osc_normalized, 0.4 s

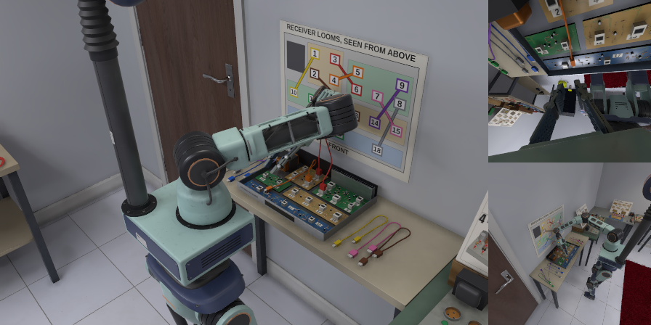R 435 188 121, -61 27 -75, -7 -96 -28, 25. Base. Camera -456 -770 991, 52 65 -55, 75 -66 -6

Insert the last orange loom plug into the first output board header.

[-0.004, 0.009, -0.294, -0.013, 0.013, 0.001, 0.64, 0.000, 0.000, 0.000]
